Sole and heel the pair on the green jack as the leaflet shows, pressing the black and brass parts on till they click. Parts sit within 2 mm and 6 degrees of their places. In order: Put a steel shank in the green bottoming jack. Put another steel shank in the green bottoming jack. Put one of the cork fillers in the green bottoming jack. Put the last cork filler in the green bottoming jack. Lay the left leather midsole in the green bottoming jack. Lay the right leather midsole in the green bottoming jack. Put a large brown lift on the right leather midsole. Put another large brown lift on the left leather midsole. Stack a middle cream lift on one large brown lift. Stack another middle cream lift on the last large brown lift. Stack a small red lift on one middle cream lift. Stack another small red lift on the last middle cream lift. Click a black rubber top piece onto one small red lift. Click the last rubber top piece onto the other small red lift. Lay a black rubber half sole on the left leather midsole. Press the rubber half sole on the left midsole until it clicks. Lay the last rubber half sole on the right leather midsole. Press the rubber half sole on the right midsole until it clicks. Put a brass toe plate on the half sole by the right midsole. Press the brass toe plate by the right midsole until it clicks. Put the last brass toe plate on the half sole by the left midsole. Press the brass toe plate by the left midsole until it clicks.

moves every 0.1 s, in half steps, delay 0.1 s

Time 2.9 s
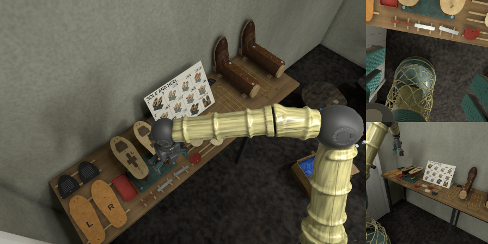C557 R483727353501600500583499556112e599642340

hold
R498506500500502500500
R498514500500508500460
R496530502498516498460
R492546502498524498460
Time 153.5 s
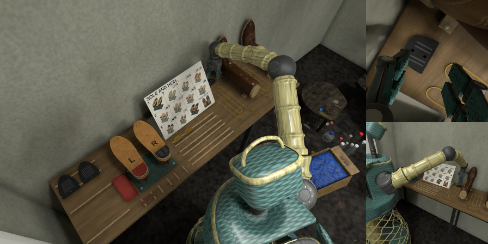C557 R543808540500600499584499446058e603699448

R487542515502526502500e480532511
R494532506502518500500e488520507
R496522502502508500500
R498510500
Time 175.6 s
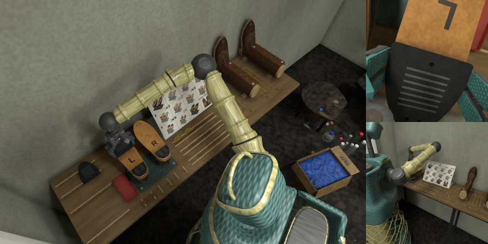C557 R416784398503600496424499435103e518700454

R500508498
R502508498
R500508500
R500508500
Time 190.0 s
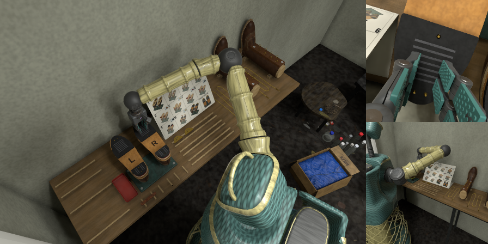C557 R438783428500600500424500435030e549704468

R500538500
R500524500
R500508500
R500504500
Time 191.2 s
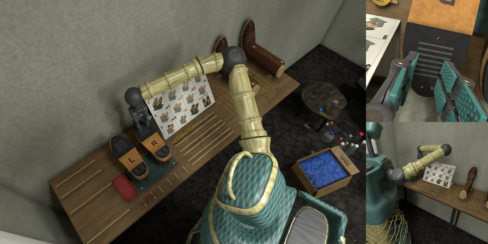C557 R443775429500600500414500448042e555701468

R559502522500536500500
R563508519500536500500
R563512519500536498500e565518513
R561514519500536498500
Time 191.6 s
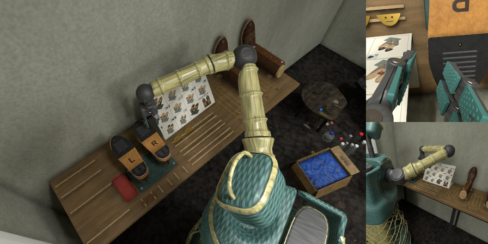C557 R456776433499600500404499473042e569703470

R559518520498536498500
R559522518500536500500
R557528516500536500500
R555532514500536498500
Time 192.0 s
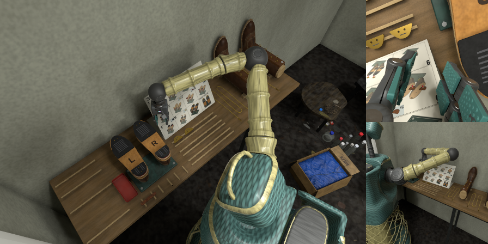C557 R469781437499600500400499500042e583707472

R555536514500536498500
R555542512500536498500e554538508
R553544512500536500500
R553544512500536500500
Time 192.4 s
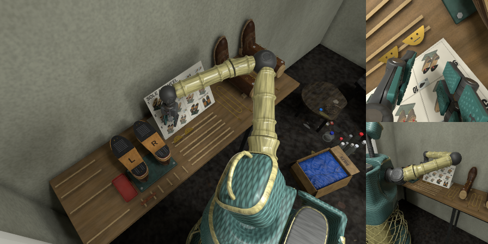C557 R479789440500600500403500524042e592713473

R552542510500536498500
R552542510500536498500
R553542512500536500500
R551544512500536500500
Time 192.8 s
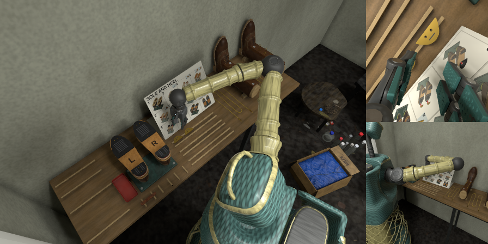C557 R492799443500600500415500552042e607724473

R546546510500534500500
R538548508500532498500
R526546505500528498500
R516542503500522500500e514528499
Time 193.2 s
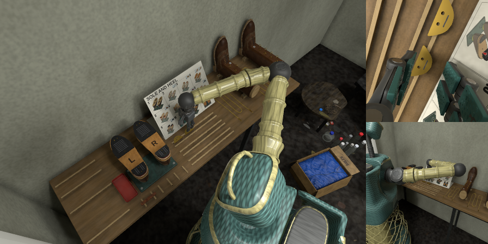C557 R500810445500600500430500571042e615732472

R506534500500514500500
R502524500500508500500
hold
R500502498
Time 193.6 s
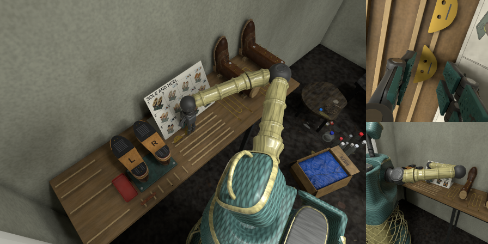C557 R501815445500600499435500576042e616734472

hold
hold
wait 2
R498498500
hold
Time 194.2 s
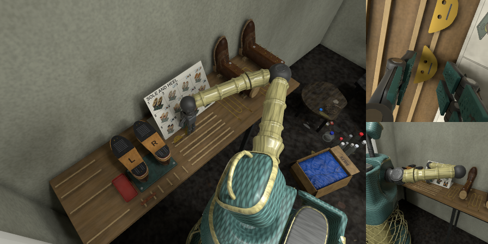C557 R501815445500600500435500576042e616734473

R498498498
hold
hold
hold
R500512500502500500492
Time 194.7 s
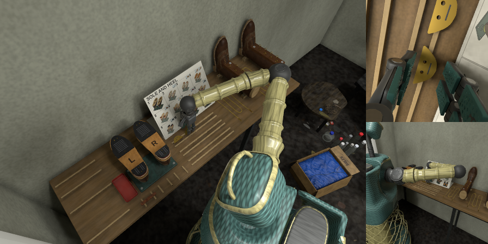C557 R501815445500600500435500576042e616734473

R500522500
R500522498
R500516498
R500510498
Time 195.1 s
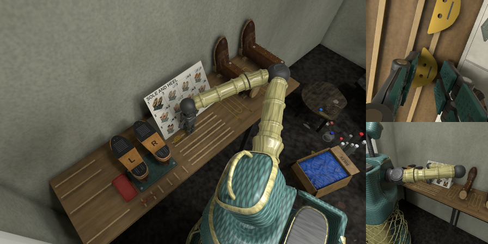C557 R501819445500600500435500576034e615734473

hold
R500500500
R500500500500500500486
hold
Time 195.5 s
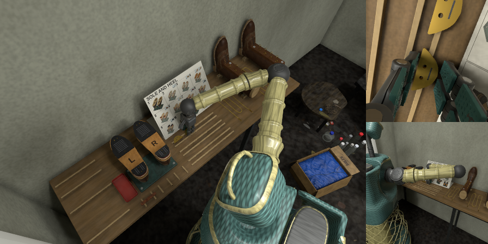C557 R501820445500600500435500576031e614734473

hold
hold
hold
hold
R500484498500500500490
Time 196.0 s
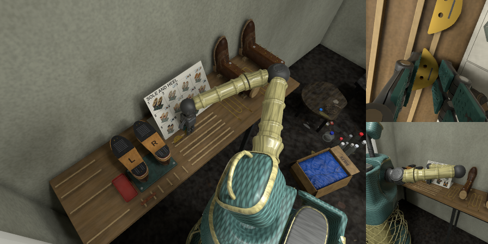C557 R501820445500600500435500576028e614734473

R496466498
R484442495
R466424489
R443418486
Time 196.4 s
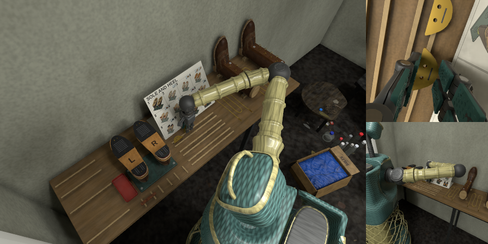C557 R498809444500600500435499576028e612729473

R425418483e424434505
R417422481
R417424479
R417424479
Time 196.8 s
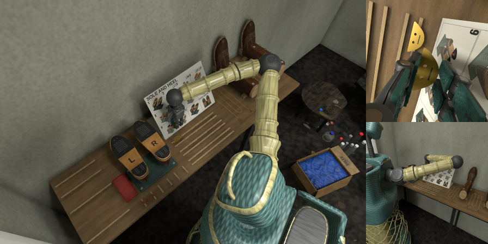C557 R483794441500600500435500576028e599718473

R415426478
R411434478e413446486
R405442476e407454484
R399456476e401458480
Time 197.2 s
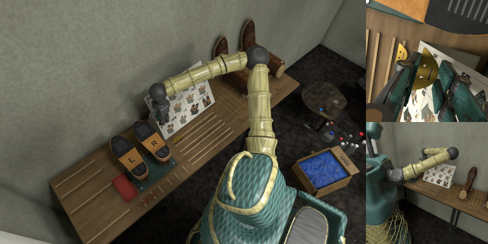C557 R462777436500600500435500576028e575702470

R395470480e397464478
R394482490e401476478
R398494500e407486480
R418516507
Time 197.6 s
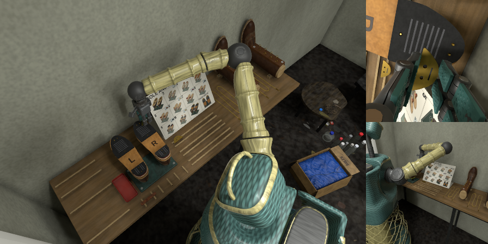C557 R439773434501600500435500576028e553696465

R444532510500500502500
R474536507
R492528502
R500514500
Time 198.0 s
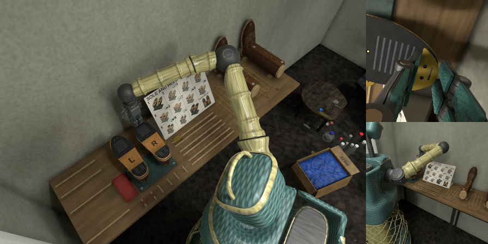C557 R431779436500600500435500576028e545697464

hold
R502502500
hold
hold
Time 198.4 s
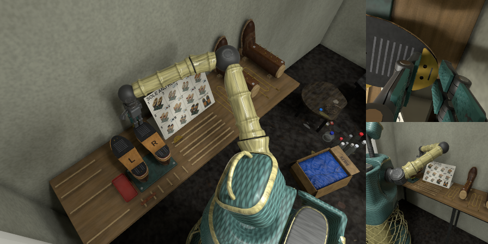C557 R431780436500600500435500576028e545697464

hold
R502500500
hold
hold
hold
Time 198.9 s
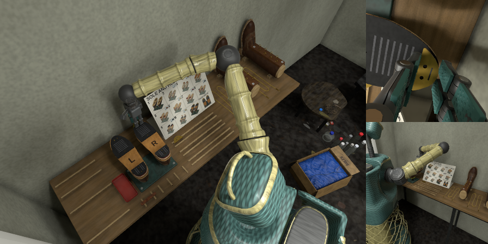C557 R432780436500600500435500576028e545697464

hold
R500502498
R500506500
R500510500
R500510500
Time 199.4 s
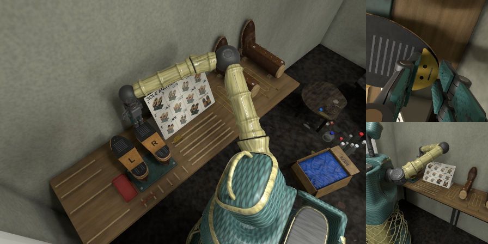C557 R432781436500600500435500576028e545698464

R500508498
hold
R500502500
hold
hold
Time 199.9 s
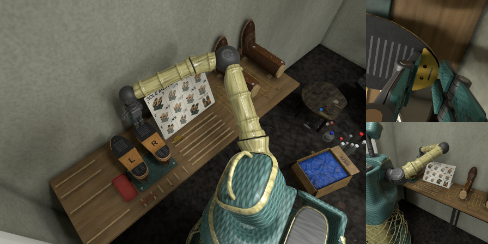C557 R432782436500600500435500576028e545698464

R500502500500500500510
R500500500500500500507
hold
R500494498
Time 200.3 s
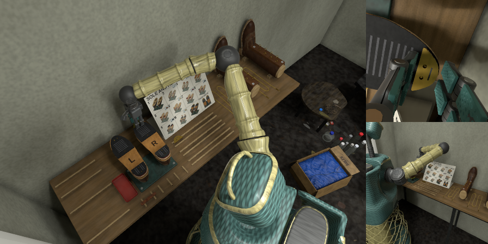C557 R432783436500600500435500576035e545698464

R500486498e504502502
R500480498
hold
R500498498500500500477
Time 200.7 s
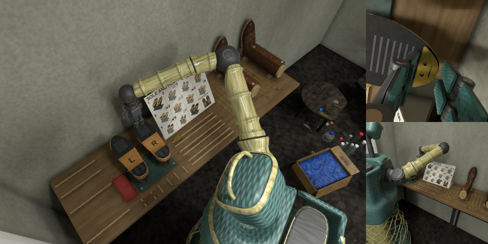C557 R432780436500600500435500576035e546698464

R500500498
hold
R502504498
R502514498
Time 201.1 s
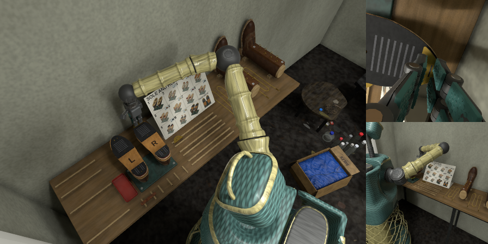C557 R432780436500600500435500576012e546698464

R500524498
R498528498
R500532500
R500540500
